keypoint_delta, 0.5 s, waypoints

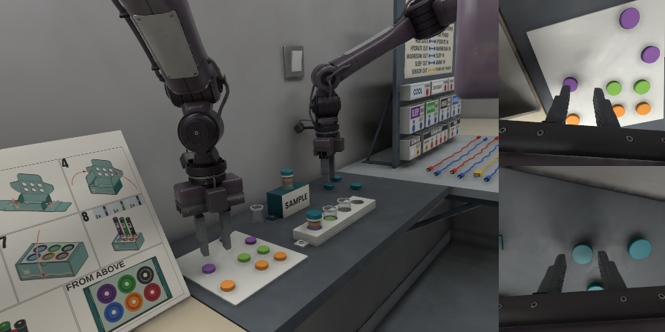R 208 286 981, 0 100 0, 49 0 87, 42. L -85 276 570, 0 100 1, 90 0 43, 31. Base. Camera 324, -2 23 97, 100 9 0

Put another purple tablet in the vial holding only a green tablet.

R500500500500501500500501500 L483513491502500499502501499 B500500500
